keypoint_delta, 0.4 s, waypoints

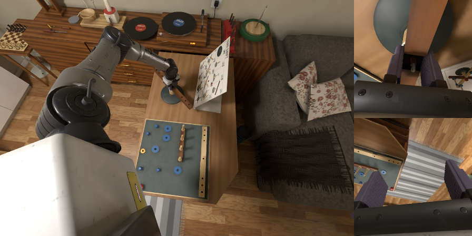R 455 393 -130, 0 100 0, 41 0 -91, 94. L -35 804 562, 1 100 -2, 79 0 62, 30. Base. Head 66 68. Camera 906, 0 93 38, 100 0 0

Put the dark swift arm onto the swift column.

R500500500 L501504501476501480523501517 B500500500 E499500
